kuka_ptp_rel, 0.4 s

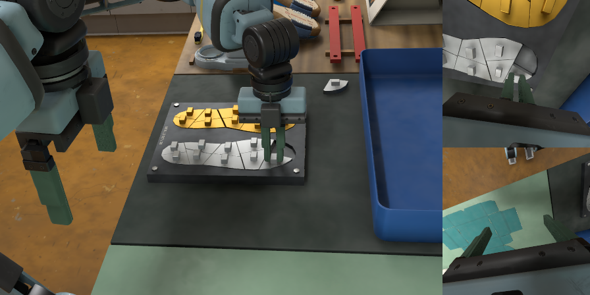R joints 145 36 -82 108 -63 105 -103, 424 -145 299, 0 0 -100, 0 100 0, 110. L joints 120 46 -98 93 93 -78 -38, 554 249 38, 1 -9 -100, 100 10 0, 11. Torso joints 361. Base. Camera 715 -590 695, -23 77 -60, 97 23 -9

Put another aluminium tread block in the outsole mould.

L: GRIP(22.9)
